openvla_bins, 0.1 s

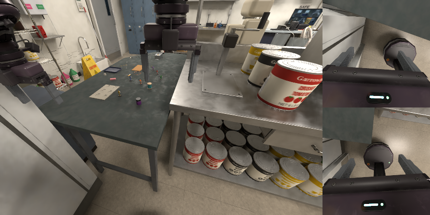R 20 -85 325, 0 78 63, 100 3 -4, 110. L -406 -26 397, 0 78 63, 100 3 -4, 110. Base. Camera 440, 0 -78 -63

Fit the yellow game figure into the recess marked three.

129 128 128 128 128 128 255 128 128 128 128 128 128 255 146 127 123
